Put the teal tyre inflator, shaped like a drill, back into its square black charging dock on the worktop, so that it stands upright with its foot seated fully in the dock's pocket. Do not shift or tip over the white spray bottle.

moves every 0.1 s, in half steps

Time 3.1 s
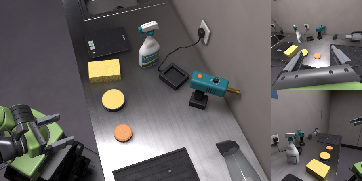C556 R438708358578533553558491419094e342689358

R503498501
R512504507
R530514517
R554528530501500502500
R575538542501502502500
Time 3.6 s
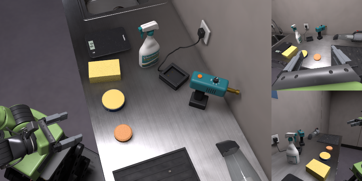C556 R446712363578533553559491419094e346687358

R586546550501502502500
R591548552501502502500
R593550551502502504500
R594550553
R594550553501504502500
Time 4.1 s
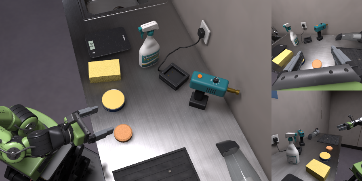C556 R469725376578534553558494419094e365682355

R594548553
R593548551501504502500
R593548551
R593548551501504502500
R593548551501504502500
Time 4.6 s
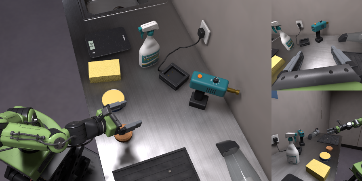C556 R493738389578535552556495418094e389687345

R591548552502504504500e611536491
R591548552
R592548554
R594550553501504502500
R593550551502504504500
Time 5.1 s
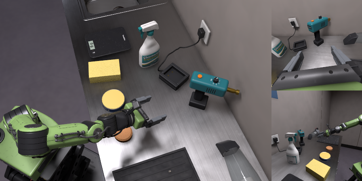C556 R517751403578536551555497417094e418699344

R591550552
R591548552501502502500e593562542
R591550552501502502500e587562552
R586546550501504502500
R580542546501504502500
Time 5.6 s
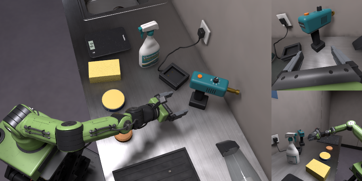C556 R540763416578537550554499416094e441715354

R564532536
R545524525501502502500
R524512513
hold
hold
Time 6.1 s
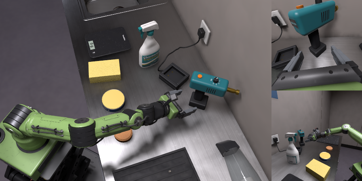C556 R549768421578538549553500415094e449724362

hold
hold
hold
R497494499
hold
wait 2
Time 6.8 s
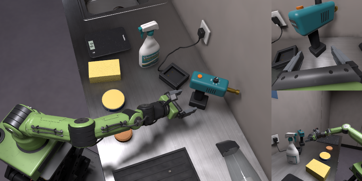C556 R549768420578538549553500415094e449724362

R511498508
R526500521
R540504532
R548506535502500499500
R549506537
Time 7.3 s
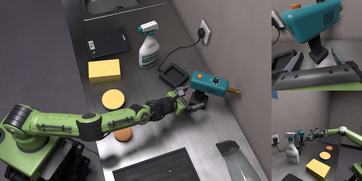C556 R558769427578537550553501415094e454730370

R548504535
R538502528499500498500
R525500519
R511498508
hold
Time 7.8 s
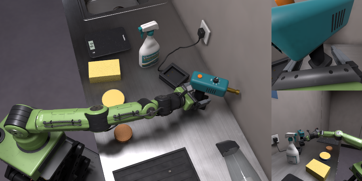C556 R566770433578537550553500415094e458740383

hold
R496498497500500500460
R497496499500500500460
R497496499500500500460
hold
R497496499500500500460
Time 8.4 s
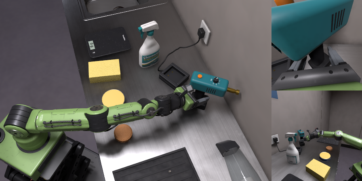C556 R566770433578537550553500415064e458740383

R497496499500500500460
R496498500502500499460
R496498500502500499490
R497494499500500500490
R497478499500500500490
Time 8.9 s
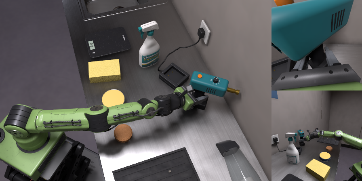C556 R566770433578538550553500416053e458740383

R496458500
R493432503
R488420508
R487432510500500496500
R489454510
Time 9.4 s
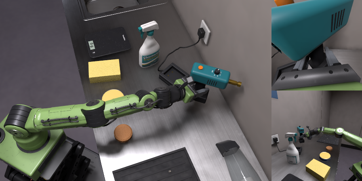C556 R564757434578537550553500415053e456732384

R492476506
hold
hold
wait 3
R495490498
hold
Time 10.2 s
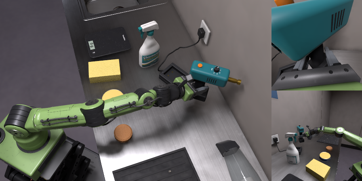C556 R564756435578537550553500415053e456731384

hold
hold
R486490513501506497500e496478506
R474488530501512497500e489462510
R458484551499518498500e485452520
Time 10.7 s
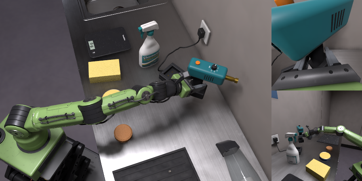C556 R561755439581537545548500412053e454727385

R448482563499524498500e486458531
R441482572499528498500e487466553
R439486576498530501500e485476576
R439488578498530501500e482486593
R440492575499528498500e485502598
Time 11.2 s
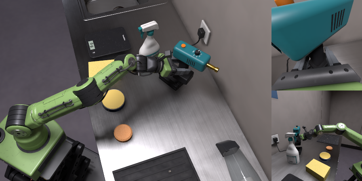C556 R547753458590537523524500403053e450719399

R450504562499522498500e488514586
R461516543499516498500
R479524521499510498500
R490524507
R496514497498502501500
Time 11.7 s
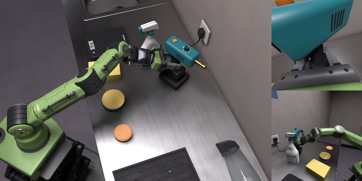C556 R541758466592536513514500401053e449723413

hold
R496492500
hold
R496496500
R497506499501500497500
